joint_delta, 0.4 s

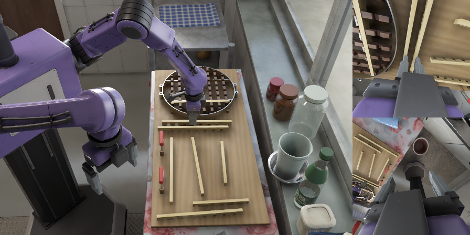R joints 132 5 62 60 98 116 -172, 541 -21 390, 0 0 -100, 0 -100 0, 94. L joints 134 5 -37 118 58 -35 -23, 361 464 62, 0 1 -100, 69 -72 -1, 19. Torso joints 767. Base. Camera 971 -264 1074, -48 50 -73, 73 68 -1

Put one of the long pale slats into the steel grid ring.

R500501500501500499500500 L485493523488504508516500 B500500500
